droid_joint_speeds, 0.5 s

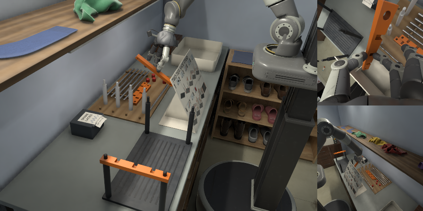R joints 17 34 19 112 22 39 19, 594 115 266, 11 46 -88, 57 -76 -32, 14, tips 0 -20 174, 30 94 176, 0 17 178, -30 95 176. Torso joints 913. Base. Camera 262 1267 820, 22 -81 -54, -95 -30 5

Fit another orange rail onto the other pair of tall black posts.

[0.03, -0.06, 0.11, 0.07, -0.04, -0.09, -0.24, 1.00, 0.000, 0.000, 0.000, 0.000, 0.000, 0.000, 0.000, 0.000, 0.000, 0.000, 0.000, 0.000, 0.000, 0.000, 0.000, 0.000]
